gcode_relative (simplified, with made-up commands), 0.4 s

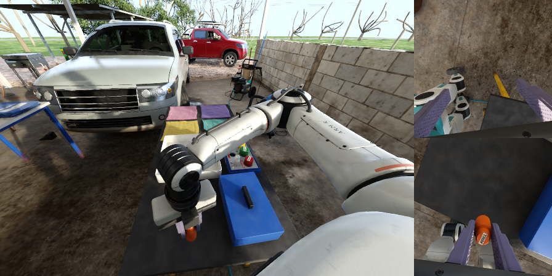R 305 -74 137, 0 0 -100, -9 -100 0, 31. L 320 321 338, 0 0 -100, 100 0 0, 128. Base. Head -29 37. Camera 146 -41 573, 70 -38 -61, -48 -88 0

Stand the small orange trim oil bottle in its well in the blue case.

T1 G91 G1 X34.1 Y-52.5 Z19.8 A0.0 B-0.1 C-2.6 S25.6
